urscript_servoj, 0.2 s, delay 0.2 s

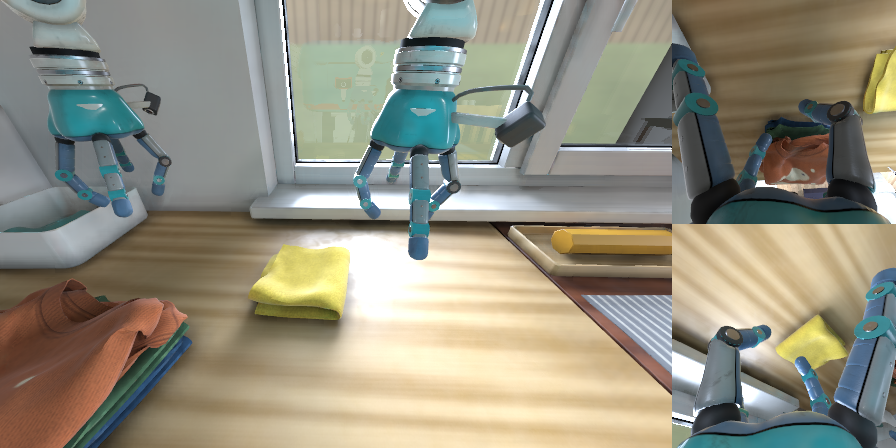R joints 90 39 -83 103 92 -77 -4, 423 -75 146, 0 4 -100, 9 100 4, 42, tips 0 -28 123, 96 0 109, 0 28 123, -93 0 111. L joints 101 63 -110 99 -74 63 -6, 480 288 146, 0 1 -100, 58 -81 -1, 47, tips 0 30 123, 96 0 108, 0 -30 124, -96 0 108. Torso joints 400. Base. Head 0 30. Camera 168 0 276, 86 0 -50, 0 -100 0
servoj([1.5736, 0.6773, -1.4545, 1.7897, 1.6130, -1.3420, -0.0660]) # right
rq_move(170) # right
set_thumb([0.000, -0.028, 0.123]) # right
set_index([0.096, 0.000, 0.109]) # right
set_middle([0.000, 0.028, 0.123]) # right
set_ring([-0.093, 0.000, 0.111]) # right
servoj([1.7701, 1.1039, -1.9196, 1.7366, -1.2958, 1.1001, -0.1050]) # left
rq_move(160) # left
set_thumb([0.000, 0.030, 0.123]) # left
set_index([0.096, 0.000, 0.108]) # left
set_middle([0.000, -0.030, 0.124]) # left
set_ring([-0.096, 0.000, 0.108]) # left
set_torso([0.400])
set_base([0.000, 0.000, 0.0000])
set_head([-0.0001, 0.5245])

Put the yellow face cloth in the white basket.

servoj([1.5600, 0.8565, -1.4828, 1.9355, 1.6212, -1.3412, -0.1025]) # right
rq_move(165) # right
set_thumb([0.000, -0.029, 0.123]) # right
set_ring([-0.096, 0.000, 0.109]) # right
servoj([1.7749, 1.0697, -1.9125, 1.7550, -1.2992, 1.0899, -0.2977]) # left
rq_move(161) # left
set_index([0.097, 0.000, 0.108]) # left
set_middle([0.000, -0.029, 0.124]) # left
set_ring([-0.097, 0.000, 0.108]) # left
set_base([0.000, 0.000, 0.0005])
set_head([-0.0001, 0.5233])
